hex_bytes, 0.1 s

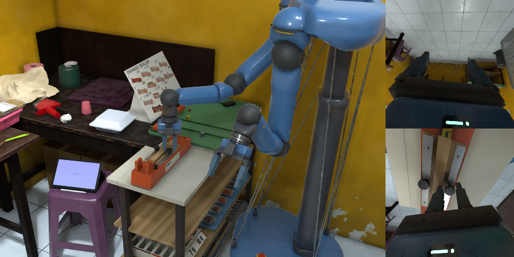R -82 836 1487, 0 100 0, 100 0 0, 31. L 116 734 1104, -35 82 -44, 78 0 -62, 94. Base. Camera 932, 1 45 89, 100 -2 0

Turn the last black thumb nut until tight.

7F57F47FF7FA7FE559ABC800800800800800800000800800800
